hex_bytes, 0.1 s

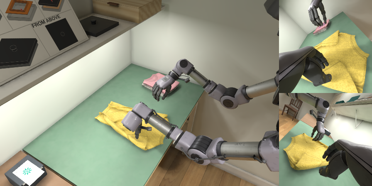R 131 826 1020, -23 96 -15, -80 -28 -53, 29, tips 15 25 125, 22 69 125, 5 69 125, -13 69 122, -33 70 110. L -3 895 803, 0 100 0, -11 1 -99, 26, tips 15 -26 124, 22 -67 125, 5 -67 125, -13 -68 121, -33 -69 110. Base. Camera 938, 0 61 79, 100 -1 0

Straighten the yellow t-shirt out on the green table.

7D17B77F88117FB7F1B318008008008008008008008008008008008008008008008028008417F17FF7FFBC2800800800800800800800800800800800800800800800800800800
